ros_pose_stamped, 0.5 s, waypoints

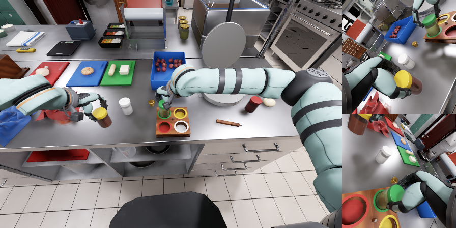R 502 -18 954, 0 0 -100, 82 57 0, 41, tips 13 13 104, 18 66 105, 3 66 105. L 452 219 986, -1 0 -100, -93 36 1, 40, tips 12 -13 104, 18 -66 106, 4 -65 105. Base. Head -6 46. Camera 135 -7 1368, 60 -7 -79, -10 -100 1
right_pose: {position: {x: 0.5017, y: -0.0176, z: 0.9537}, orientation: {x: -0.462, y: -0.887, z: -0.001, w: 0.000}}
right_gripper: {position: 0.0406}
right_thumb: {thumb_x: 0.0129, thumb_y: 0.0125, thumb_z: 0.1044}
right_index: {index_x: 0.0175, index_y: 0.0656, index_z: 0.1053}
right_middle: {middle_x: 0.0027, middle_y: 0.0658, middle_z: 0.1050}
left_pose: {position: {x: 0.4522, y: 0.2195, z: 0.9861}, orientation: {x: 0.565, y: -0.825, z: -0.004, w: 0.004}}
left_gripper: {position: 0.0403}
left_thumb: {thumb_x: 0.0123, thumb_y: -0.0126, thumb_z: 0.1045}
left_index: {index_x: 0.0183, index_y: -0.0658, index_z: 0.1055}
left_middle: {middle_x: 0.0041, middle_y: -0.0653, middle_z: 0.1053}
base: {forward: 0.0000, left: 0.0000, turn_left: 0.000}
head: {pan: -0.098, tilt: 0.798}

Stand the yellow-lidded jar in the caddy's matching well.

right_pose: {position: {x: 0.5020, y: -0.0182, z: 0.9410}, orientation: {x: -0.462, y: -0.887, z: -0.001, w: 0.000}}
right_gripper: {position: 0.0259}
right_thumb: {thumb_x: 0.0139, thumb_y: 0.0405, thumb_z: 0.0964}
right_index: {index_x: 0.0169, index_y: 0.0477, index_z: 0.1013}
right_middle: {middle_x: 0.0047, middle_y: 0.0558, middle_z: 0.1020}
left_pose: {position: {x: 0.4520, y: 0.2195, z: 0.9866}, orientation: {x: 0.565, y: -0.825, z: -0.004, w: 0.004}}
left_gripper: {position: 0.0258}
left_thumb: {thumb_x: 0.0139, thumb_y: -0.0398, thumb_z: 0.0975}
left_index: {index_x: 0.0171, index_y: -0.0476, index_z: 0.1019}
left_middle: {middle_x: 0.0046, middle_y: -0.0542, middle_z: 0.1023}
base: {forward: 0.0000, left: -0.0001, turn_left: 0.000}
